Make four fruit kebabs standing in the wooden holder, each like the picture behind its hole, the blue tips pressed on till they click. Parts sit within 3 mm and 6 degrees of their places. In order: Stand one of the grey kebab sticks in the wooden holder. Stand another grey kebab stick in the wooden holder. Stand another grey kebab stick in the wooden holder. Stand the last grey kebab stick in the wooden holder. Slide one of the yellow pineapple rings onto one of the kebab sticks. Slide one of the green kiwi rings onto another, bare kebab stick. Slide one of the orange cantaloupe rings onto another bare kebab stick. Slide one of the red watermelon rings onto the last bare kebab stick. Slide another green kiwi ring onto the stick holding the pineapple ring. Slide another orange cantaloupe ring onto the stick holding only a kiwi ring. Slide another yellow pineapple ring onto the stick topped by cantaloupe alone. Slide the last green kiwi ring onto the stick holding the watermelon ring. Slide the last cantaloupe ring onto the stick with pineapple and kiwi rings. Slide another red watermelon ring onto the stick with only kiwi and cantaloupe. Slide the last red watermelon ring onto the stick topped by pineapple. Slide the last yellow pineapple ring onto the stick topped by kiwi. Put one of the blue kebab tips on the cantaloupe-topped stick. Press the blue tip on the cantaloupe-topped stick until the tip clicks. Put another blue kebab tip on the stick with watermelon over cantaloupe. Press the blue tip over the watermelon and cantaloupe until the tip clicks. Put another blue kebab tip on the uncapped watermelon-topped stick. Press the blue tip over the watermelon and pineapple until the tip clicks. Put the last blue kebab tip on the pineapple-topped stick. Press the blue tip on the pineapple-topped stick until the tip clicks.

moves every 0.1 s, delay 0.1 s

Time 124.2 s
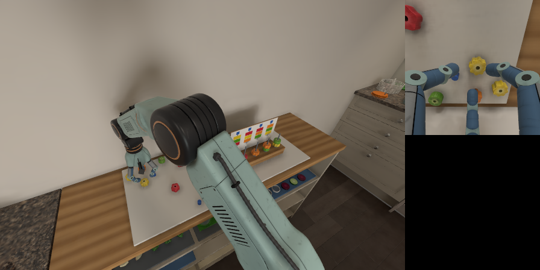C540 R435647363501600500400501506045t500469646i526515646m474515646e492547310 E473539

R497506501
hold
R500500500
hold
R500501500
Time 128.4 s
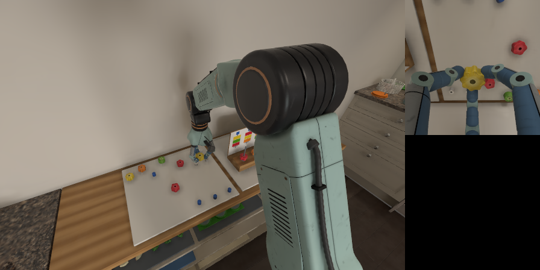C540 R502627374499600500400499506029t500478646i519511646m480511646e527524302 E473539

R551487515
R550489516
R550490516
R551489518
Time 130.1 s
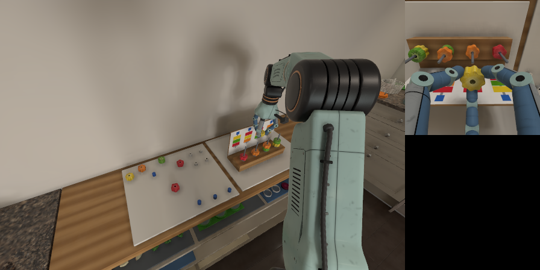C540 R565616398500600500400500506029t500478646i519511646m480511646e550532316 E473539

R499517500
R499522500
R500521500
R500518499
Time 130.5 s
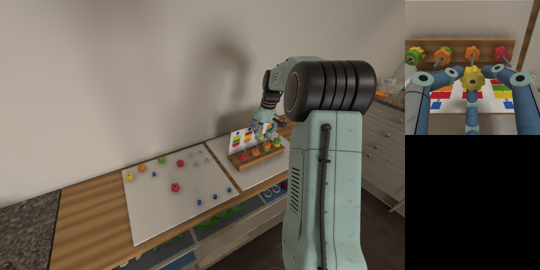C540 R564624398500600500400500506029t500478646i519511646m480511646e550534318 E473539

R500517499
R500516500
R500517500
R500522500
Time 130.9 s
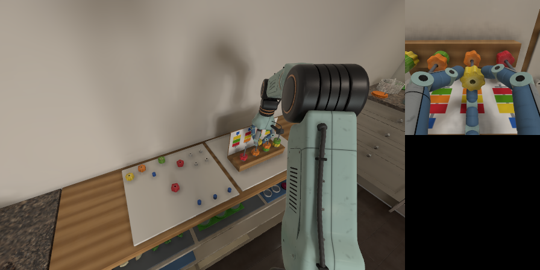C540 R564631398500600500400500506029t500478646i519511646m480511646e550535320 E473539

R500526500
R500522500
R500515499
R500507499
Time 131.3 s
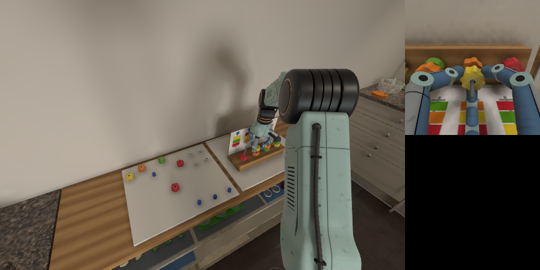C540 R564640398500600500400500506029t500478646i519511646m480511646e550538322 E473539

hold
hold
hold
Rt500508496i492494496m509496496
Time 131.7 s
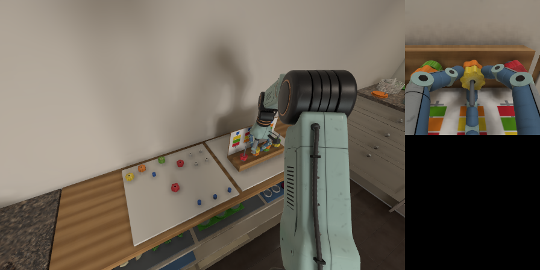C540 R564642398500600500400500506029t500478646i519511646m480511646e551538323 E473539

Rt500506497i494496497m507497497
R500499500t500502499i498499499m502499499
Rt500499500i500501500m499500500
R500499501t500496500i502502500m497501500
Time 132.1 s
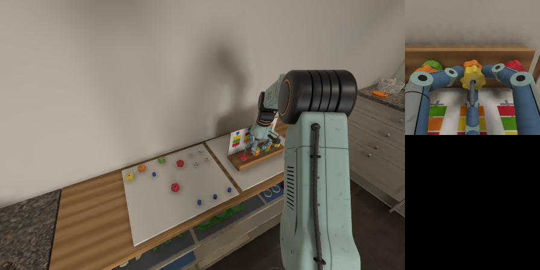C540 R564642398500600500400500506031t500477646i520512646m479512646e551538323 E473539

R500498501t500495500i504502500m496502500
R500492500t500493500i505503500m495503500
R500483500t500496501m497502501
R500467500
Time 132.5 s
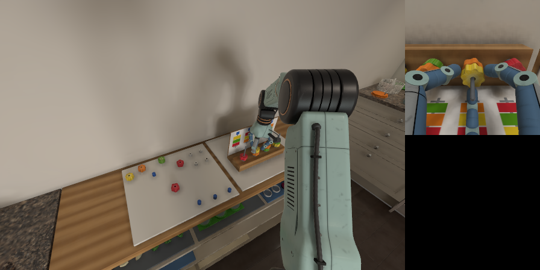C540 R564638398500600500400500506042t500471646i525515646m475514646e550537321 E473539

R498454499500502500500
R489453492500505500500
R477461484500508500500
R464475478500510500500
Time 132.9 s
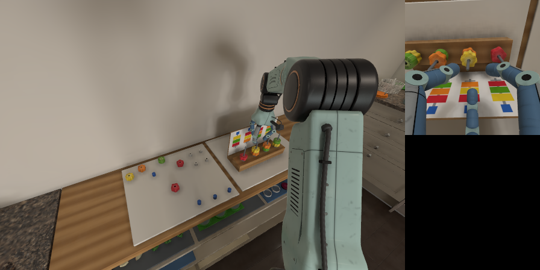C540 R559619395500600501401500513044t500470647i526515646m474514647e547529313 E473539

R454489476500510501500
R449500479499511501500
R447505483499512500500
R446509487500512500500
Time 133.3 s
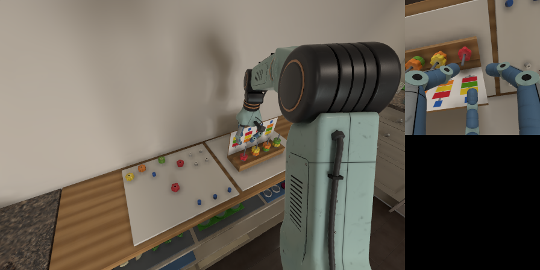C540 R538617386500600501404500530044t500470647i526515646m474514647e539524304 E473539

R447510490500512501500
R446511493500513501500
R446512496500513501500
R446513499500513501500
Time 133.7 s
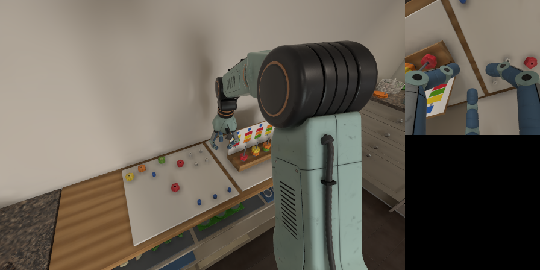C540 R514622382500600501412499547044t500470647i526515646m474514647e531525304 E473539

R447514502500513501500
R447515504501513501500
R447516506501513501500
R447516508500513501500
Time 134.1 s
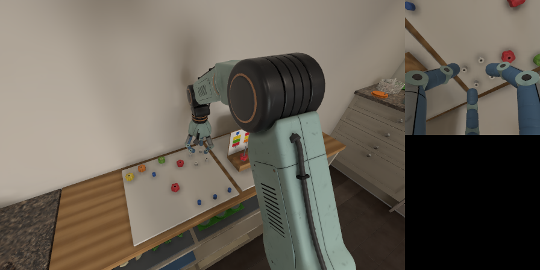C540 R491628384500600502423499564044t500470647i526515646m474514647e521530310 E473539

R448516510500512501500
R448517512501512501500
R449518513501512502500
R451519515501511502500
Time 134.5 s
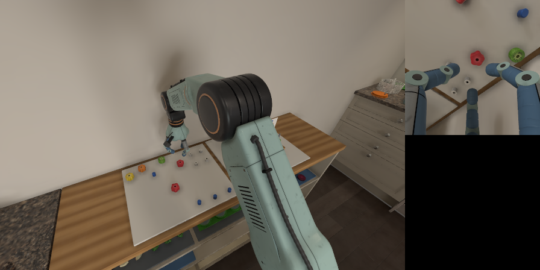C540 R468636389499600502436498577044t500470647i526515646m474514647e509542318 E473539

R452521516501510501500
R458522516501508501500
R467522514500507501500
R480518509500505501500
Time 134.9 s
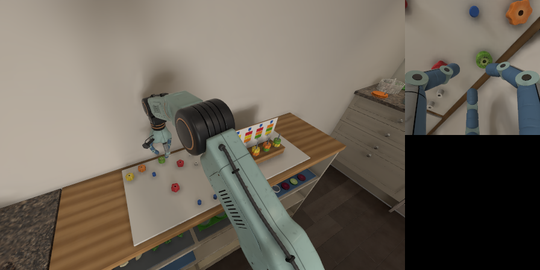C540 R450645395499600502447497585044t500470647i526515646m474514647e498559325 E473539

R490513505
R497506502501501501500
hold
hold
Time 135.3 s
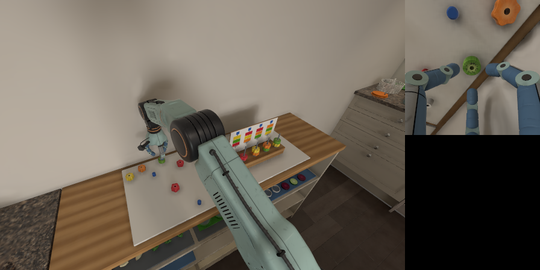C540 R447648397498600503449496586044t500470647i526515646m474515647e496563326 E473539

hold
hold
R501507501
R501514502
R501519502
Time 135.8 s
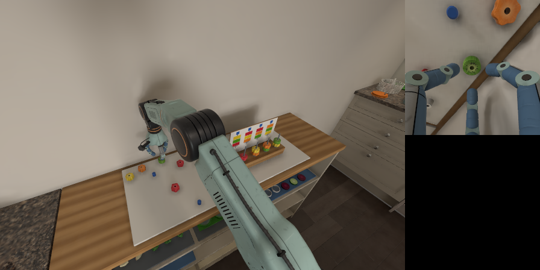C540 R447649397498600503449496586044t500470647i526515646m474515647e496563327 E473539

R500520501
R500517500
R500512500
hold
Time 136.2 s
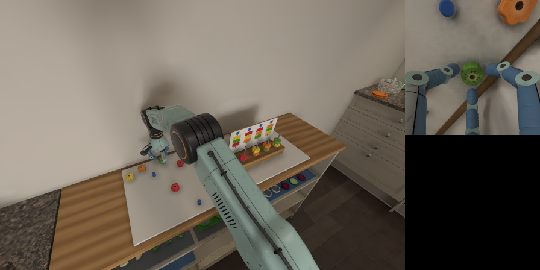C540 R447658397498600503449497586044t500470647i526515646m474515647e495568328 E473539

R500501500
R500500500
hold
Rt500505500i497498501m505498500
hold
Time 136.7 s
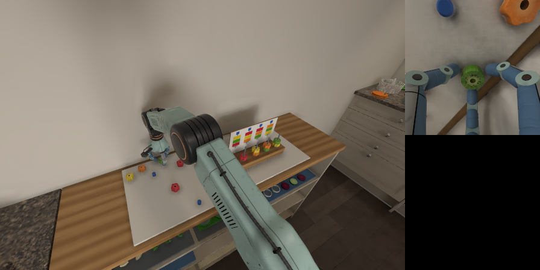C540 R447659397498600503449496586043t500471647i526515646m474514647e495568328 E473539

Rt500506500i496498500m505497500
Rt500505500i495497500m505497500
Rt500505500i495497500m505497500
Rt500501500i499499500m501499500
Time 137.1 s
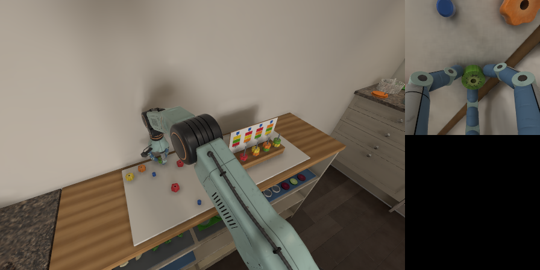C540 R447659397498600503449496586031t500477647i522513647m480512647e495568328 E473539

Rt500504498i495497497m505497497
Rt500507496i491495495m509495495
R500499500t500510496i489493495m512493494
R501493500500499500500m511494495
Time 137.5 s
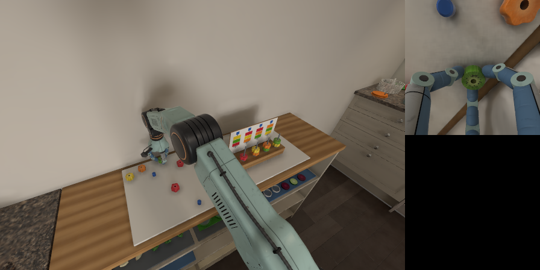C540 R447659397498600503449496586029t500479646i521512646m481511646e495568328 E473539

R504485499500497500500t500508497
R515474495500494500500
R527466492500491499500
R536465490500489499500
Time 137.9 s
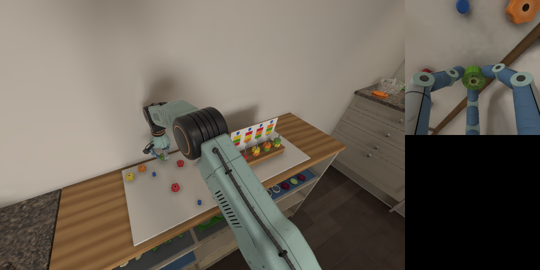C540 R452650396498600503443496582028t500479646i521512646m482511646e498562326 E473539

R540471489499489500500
R543475490499488500500
R545478491499487500500
R546479492499487499500
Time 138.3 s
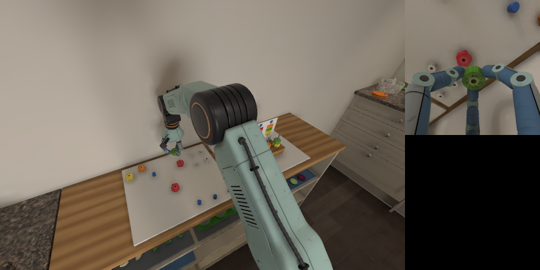C540 R472637391497600503428496569028t500479646i520512646m482511646e512542318 E473539

R547480492500486499500
R547482493500486500500
R547483495499486500500i490495496m509493496
R549484496499486499500
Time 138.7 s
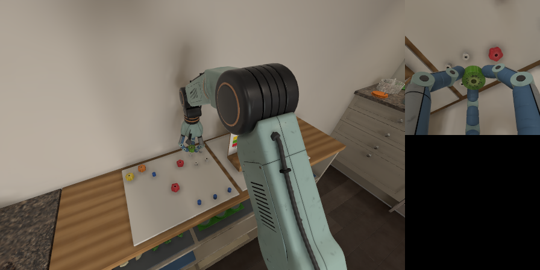C540 R493629388497600502415496552027t500480646i521511646m481510646e523532312 E473539

R549484497500486499500
R548484498500486500500t500505498i488496495m512497495
R549485499500486500500
R549486500500486499500
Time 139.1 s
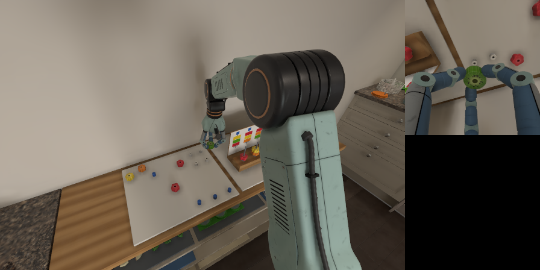C540 R515622387496600502406496533027t500481645i521511646m480509646e532526307 E473539

R549487502500487499500m513498495
R549488504500488500500
R549489505500489500500
R544491506500490499500i488497495m513498495
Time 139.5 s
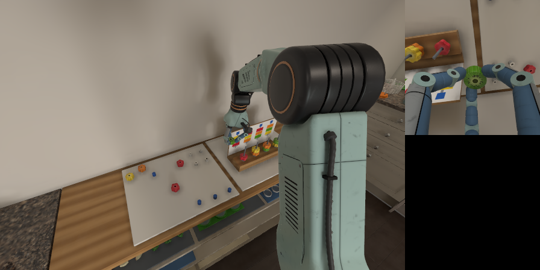C540 R536617388496600501401496515027t500481645i521511646m481509646e540525306 E473539

R537495507500492499500
R525499506500495500500
R514502504500497500500
R506503502t500504498m513498495
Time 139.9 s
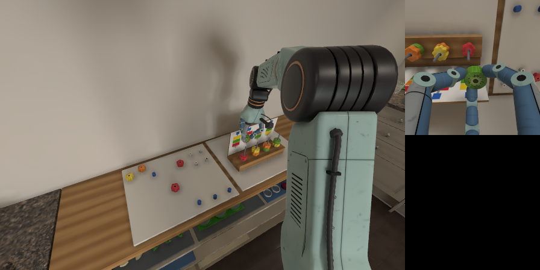C540 R548616390496600501400496506027t500482645i521512646m481510646e544526308 E473539

R502501501500500499500
R500500500t500503499
Ri487497495
hold
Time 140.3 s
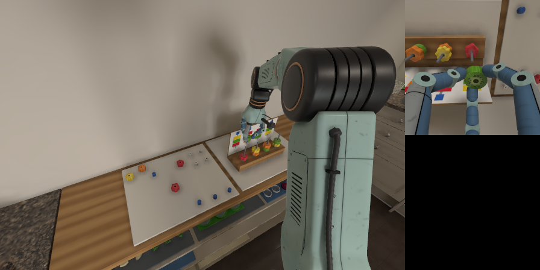C540 R549616390497600501400497506027t500482645i521512646m481510646e544526308 E473539

hold
R501509500m513498495
R502518501t500502499
R502521501
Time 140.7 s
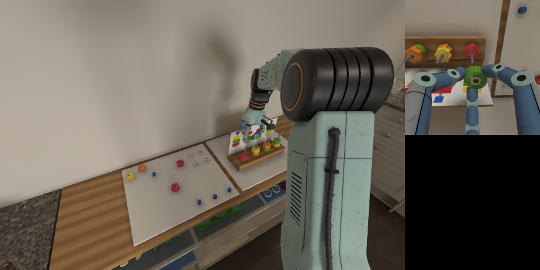C540 R549620391497600500400497506027t500482645i521512646m481510646e544527310 E473539

R501520501i486497495
R500519500
R500517499
R500515500
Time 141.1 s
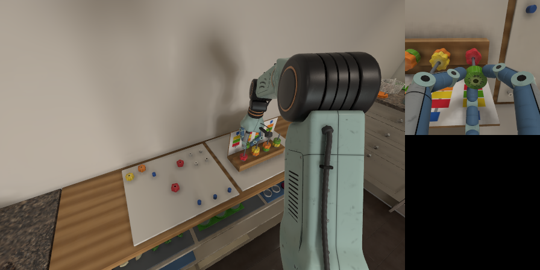C540 R550628391497600501400497506027t500481645i521512646m481510646e544529312 E473539

R500518500
R500522500
R500526500i486497495
R500522500t500502500
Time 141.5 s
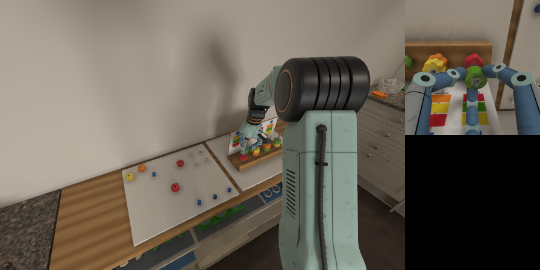C540 R550638391497600500400497506027t500481645i521512646m481510646e545532316 E473539

R500514499
R500507499i486498495
Rt500502499
hold
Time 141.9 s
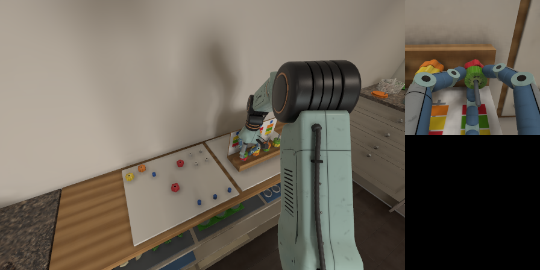C540 R550641391497600501400497506027t500481646i521512646m481510646e545533317 E473539

hold
R500500501t500501500i493499498m507499498
Rt500500501i500499500m501500500
R500499500t500498500i502501500m498501500
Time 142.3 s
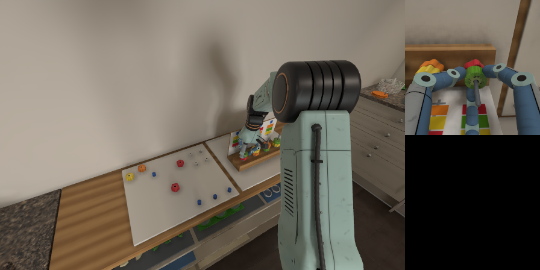C540 R550641391497600501400497506028t500481646i522512646m481510646e545533317 E473539

R500498500t500496500i503502500m497502500
R500493500t500491500i505504500m495504500
R500484500i505504500m495504500
R499468499500501500500i501501500m497502500
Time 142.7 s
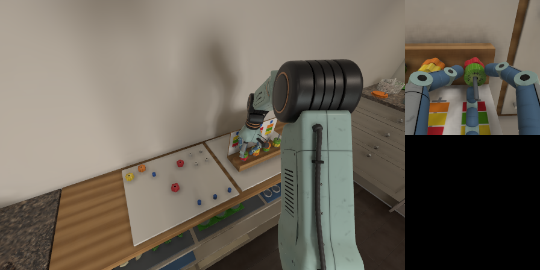C540 R550638391497600501400497506041t500473647i527516646m476514647e544532316 E473539

R494455496500503500500t500498500m499501500
R480461486499505500500
R466475477499507500500i499499500
R457489475499508499500
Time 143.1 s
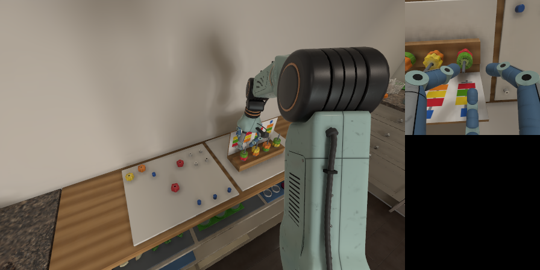C540 R541622385497600501401497513043t500471647i526515646m475514647e541524306 E473539

R452498476499508499500
R450504480499508500500
R448507483500509500500
R447510486500509500500
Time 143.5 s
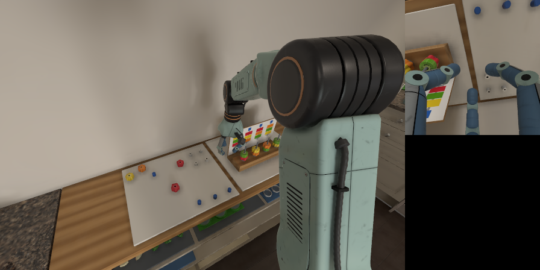C540 R520623376498600501403498526043t500471647i526515646m475515647e534522299 E473539

R447511489499510500500
R448511493499510501500
R447512495500510501500
R447513497500510500500
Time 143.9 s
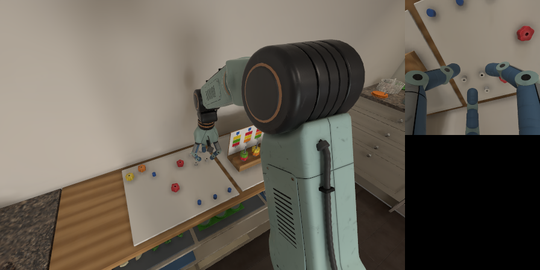C540 R496628372499600500408499540043t500471647i526515646m475515647e525524301 E473539

R446513499500510500500
R447514501500510500500
R447514503500510500500
R447514506500509501500
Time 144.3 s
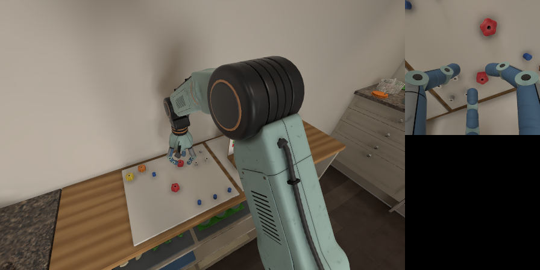C540 R473634373500600500416500554043t500471647i526515646m475515647e514531307 E473539

R447514507500509501500
R448515509500509500500
R449515511500509500500
R449516513500509500500
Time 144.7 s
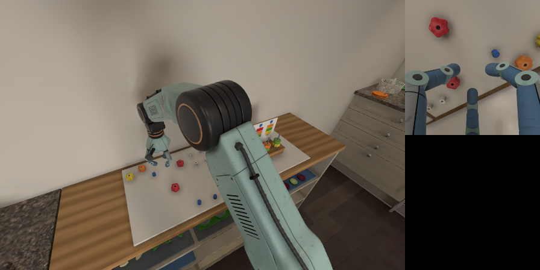C540 R450640376500600500424500565043t500471647i526515646m475515647e500545314 E473539

R450516514500508501500
R454515514501506501500
R463514513501505500500
R475512509
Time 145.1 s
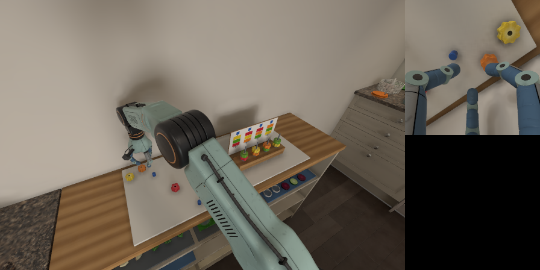C540 R430646382501600500431501572043t500471647i526515646m475515647e487565320 E473539

R486509506500502501500
R494504503
hold
hold
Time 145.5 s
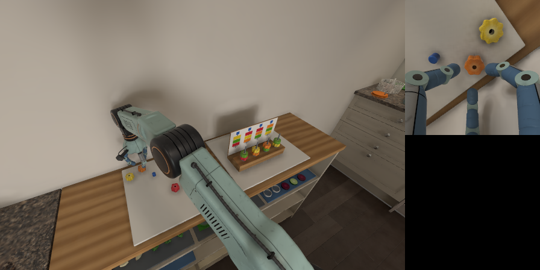C540 R427649384500600500432500574043t500471647i526515646m475515647e485571322 E473539

R498506501
R497513501
R497519500
R499520500
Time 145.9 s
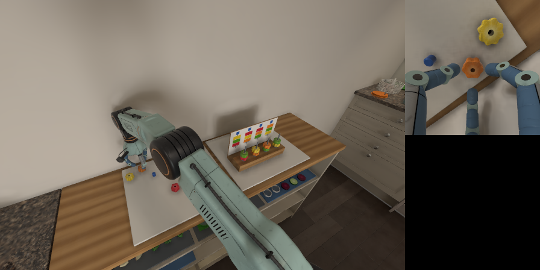C540 R426653384500600500432500573043t500471647i526515646m475515647e484573322 E473539

R500517500
R501512500
R500506500
hold
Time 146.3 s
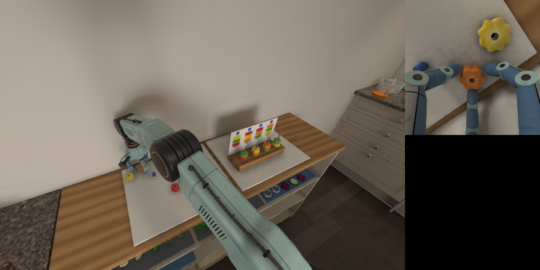C540 R426659384500600500432500573043t500471647i526515646m475515647e483576323 E473539

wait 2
Rt500505500i496498500m504498500
hold
Rt500505500i496498500m504497500
Rt500505500i496498500m504497500
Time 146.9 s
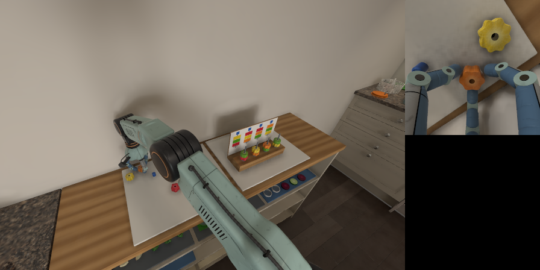C540 R426659384500600500432500573035t500475647i523513646m478513647e483576323 E473539

Rt500505500i496498500m504497500
Rt500501500i500499500m501500500
Rt500503498i496497498m505497498
Rt500506497i492495496m509495496
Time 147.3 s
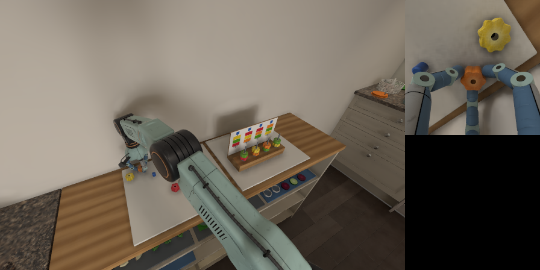C540 R426659384500600500432500573032t500477647i522513647m479512647e483576323 E473539

Rt500509496i489494495m512493494
Rm511494495
R501496500m510494495
R501489500
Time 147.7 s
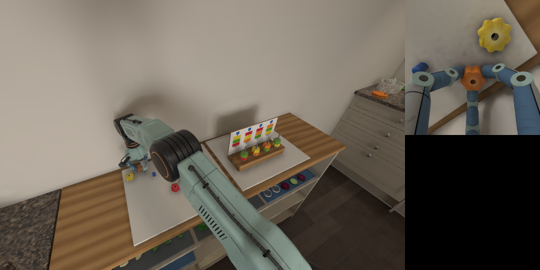C540 R426659384500600500432500573029t500479646i520512646m481511646e484576323 E473539

R508477499500498500500
R519465497500496500500
R531461495500495500500
R540465494500495500500
